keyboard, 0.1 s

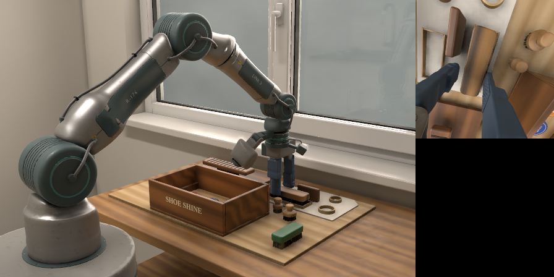R 186 531 1407, -1 100 0, -69 0 -72, 51. Base. Camera 578, -1 26 97, 100 2 0

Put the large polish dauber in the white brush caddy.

> d1 r13 s10
